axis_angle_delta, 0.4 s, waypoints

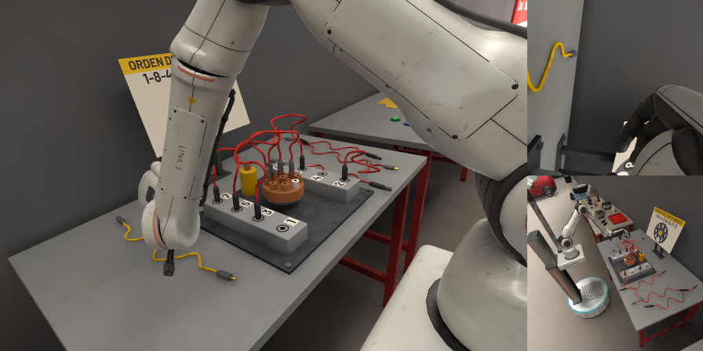R 734 -34 955, 35 -86 -37, 93 29 23, 15, tips 24 41 155, 24 93 157, 9 62 105, -14 57 94, -30 56 85. Base. Camera 97 366 1328, 61 -67 -43, -76 -64 -7

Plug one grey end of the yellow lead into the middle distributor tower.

position: -1.6 3.3 0.7; rotation: 0.59 0.06 0.80 24.2; gripper: 1.5; thumb: 0.0 0.0 0.0; index: 0.0 0.0 0.0; middle: 0.0 0.0 0.0; little: 0.0 0.0 0.0
base: 0.0 0.0 0.0
